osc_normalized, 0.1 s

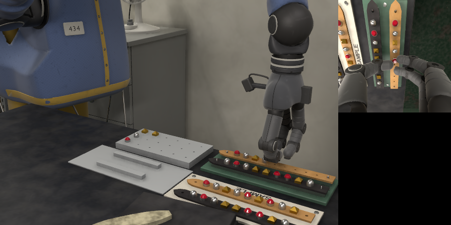R 936 -101 39, 0 0 -100, -14 99 0, 3, tips 0 -14 159, 15 14 161, -15 9 159. Base. Camera 1312 -801 396, -66 68 -32, 72 70 0

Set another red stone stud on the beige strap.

[-0.002, 0.002, -0.014, 0.000, 0.000, 0.000, 1.00, 0.000, 0.000, 0.000, 0.000, 0.000, 0.000, 0.000, 0.000, 0.000, 0.000, 0.000, 0.000]
